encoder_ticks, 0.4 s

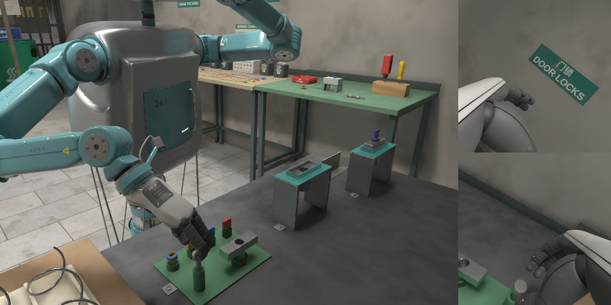R joints 18 65 -14 116 48 -57 51, 508 -346 909, 14 29 -95, 98 -21 8, 33, tips 15 23 125, 23 71 126, 6 71 125. L joints 100 16 -55 120 21 -92 145, 504 -39 1358, 56 -83 -7, -83 -55 -8, 96, tips 15 12 123, 21 -106 124, 4 -106 125. Torso joints 282. Camera 824 -695 1269, -52 77 -37, 83 56 -1
2258,2783,1889,3373,2597,1398,2634,33,15,23,125,23,71,126,6,71,125,3189,2227,1417,3417,2284,1007,3701,96,15,12,123,21,-106,124,4,-106,125,282

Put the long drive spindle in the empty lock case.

2257,2747,1864,3348,2560,1416,2625,33,15,23,125,23,71,126,6,71,125,3189,2227,1417,3417,2284,1007,3701,96,15,12,123,21,-106,124,4,-106,125,282
